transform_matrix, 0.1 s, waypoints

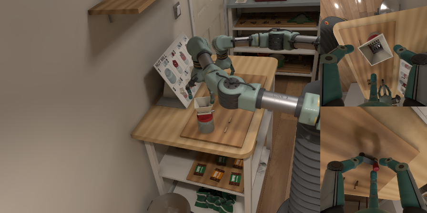R 640 -372 52, 0 -13 -99, 2 -99 13, 40, tips 0 -37 146, 20 12 148, -21 12 148. L 601 27 217, 0 0 -100, 92 40 0, 103, tips 0 60 147, 52 -30 146, -52 -30 146. Base. Camera 148 1037 986, 46 -67 -58, -87 -45 -18
right matrix: 1.000 0.019 0.002 0.640 0.019 -0.992 -0.128 -0.372 0.000 0.128 -0.992 0.052; gripper: 0.040; thumb: 0.000 -0.037 0.146; index: 0.020 0.012 0.148; middle: -0.021 0.012 0.148
left matrix: -0.398 0.917 -0.002 0.601 0.917 0.398 0.001 0.027 0.002 -0.001 -1.000 0.217; gripper: 0.103; thumb: 0.000 0.060 0.147; index: 0.052 -0.030 0.146; middle: -0.052 -0.030 0.146
base: 0.000 0.000 0.000

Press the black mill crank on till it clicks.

right matrix: 1.000 0.015 -0.001 0.640 0.015 -0.992 -0.126 -0.371 -0.002 0.126 -0.992 0.052; gripper: 0.029; index: 0.011 0.007 0.146; middle: -0.012 0.007 0.146
left matrix: -0.397 0.918 0.000 0.601 0.918 0.397 0.000 0.027 0.000 0.000 -1.000 0.217
